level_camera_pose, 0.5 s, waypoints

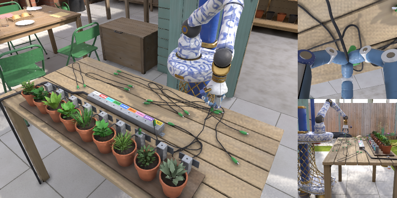R 299 645 829, 1 100 -1, -5 1 100, 1, tips 0 -6 132, 8 5 133, -9 5 133. Base. Camera 736, -1 58 81, 100 1 0
R575661457501600499495501600001t500500500i500500500m500500500 B500500500

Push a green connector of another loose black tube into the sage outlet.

R556646455501600494498506600000t500503498i493496495m505497496
